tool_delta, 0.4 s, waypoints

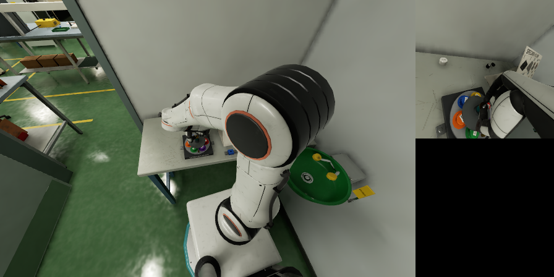R -62 631 494, 0 100 0, 63 0 77, 7, tips 24 46 155, 25 85 157, 9 64 90, -15 61 80, -31 59 72. Base. Head -16 52. Camera 717, 0 79 61, 100 0 0

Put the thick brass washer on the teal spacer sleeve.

R500501505500500500493t500504498i500496498m500500500r500501500l501500500 B500500500
